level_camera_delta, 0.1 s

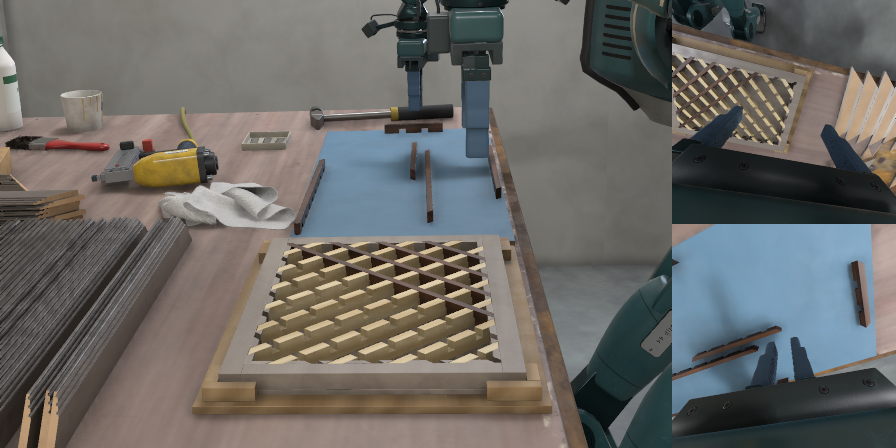R 129 416 2016, 0 100 1, 20 -1 98, 20. L 125 250 1068, 0 100 1, -8 1 -100, 110. Base. Camera 516, -1 30 95, 100 4 0

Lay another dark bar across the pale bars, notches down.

R502501560500493500500 L500500500
